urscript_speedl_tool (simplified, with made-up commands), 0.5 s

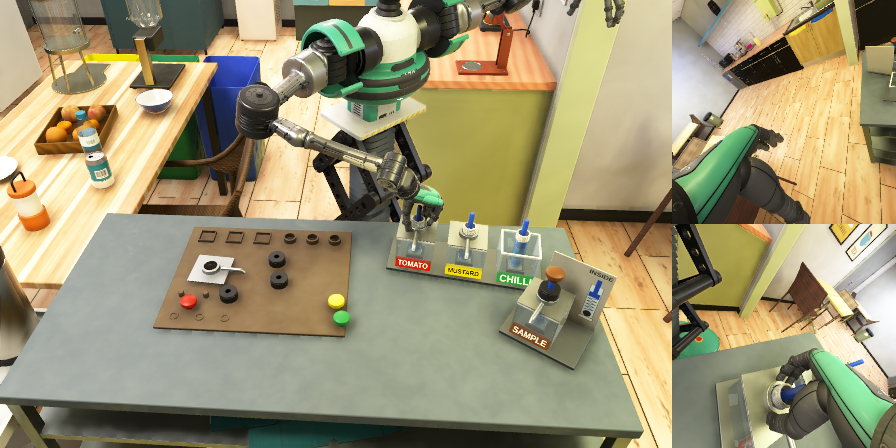R 197 872 1060, 1 100 -3, 86 1 51, 42, tips 15 14 124, 25 70 125, 6 72 125, -10 41 56, -22 42 51. L 676 521 1492, 0 100 0, -65 0 76, 96, tips 15 12 123, 21 -106 124, 4 -106 125, -13 -107 122, -28 -104 102. Base. Camera 985, -1 64 77, 100 1 0

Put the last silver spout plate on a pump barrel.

right: speedl(in_tool([0.005, -0.019, -0.110, 0.00, 0.00, -0.02]), a=5)
right: rq_move(72)
right: set_thumb([0.000, -0.017, -0.001])
right: set_index([-0.002, 0.033, 0.000])
right: set_middle([0.000, 0.033, 0.000])
right: set_ring([0.001, -0.004, 0.015])
right: set_little([-0.001, -0.005, 0.009])
left: speedl(in_tool([0.000, 0.000, 0.000, 0.00, 0.00, 0.00]), a=5)
left: rq_move(0)
left: set_thumb([0.000, 0.000, 0.000])
left: set_index([0.000, 0.000, 0.000])
left: set_middle([0.000, 0.000, 0.000])
left: set_ring([0.000, 0.000, 0.000])
left: set_little([0.000, 0.000, 0.000])
set_base([0.000, 0.000, 0.000])
